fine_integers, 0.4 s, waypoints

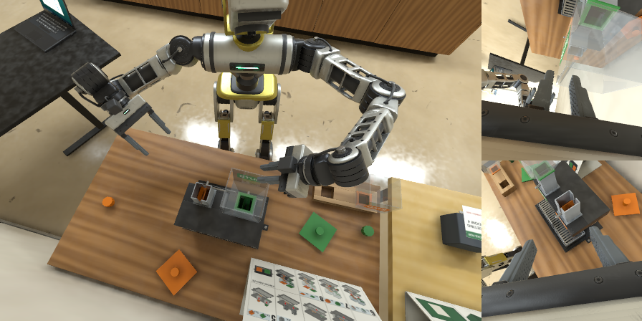R 401 -255 378, 41 58 -71, 82 -58 0, 78. L 496 57 402, -15 -69 -71, 98 -21 0, 24. Base. Camera 683 8 933, -38 -2 -92, -5 100 -1
40108,-25533,37817,-23211,-12054,-9635,7761,49648,5734,40161,19677,15903,-8164,2372,0,0,0

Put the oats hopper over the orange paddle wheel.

40103,-25539,37811,-23212,-12054,-9632,7761,49946,7351,41828,19696,15907,-8168,2372,-8,0,0
